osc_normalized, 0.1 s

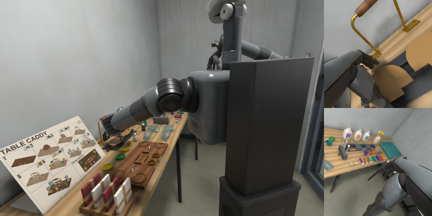R 517 -224 472, 0 0 -100, 100 0 0, 96, tips 17 -13 122, 29 106 123, 6 107 125, -18 107 121. L 645 477 48, -1 0 -100, -53 -85 1, 96, tips 17 13 122, 29 -106 123, 6 -107 125, -18 -107 121. Base. Camera -465 385 545, 94 -23 -27, -25 -97 -6

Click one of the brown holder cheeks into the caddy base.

[0.000, 0.000, 0.000, 0.000, 0.000, 0.000, -1.00, 0.000, 0.000, 0.000, 0.000, 0.000, 0.000, 0.000, 0.000, 0.000, 0.000, 0.000, 0.000, -0.002, -0.002, -0.032, 0.000, 0.000, 0.000, -1.00, 0.000, 0.000, 0.000, 0.000, 0.000, 0.000, 0.000, 0.000, 0.000, 0.000, 0.000, 0.000, 0.000, 0.000, 0.000]
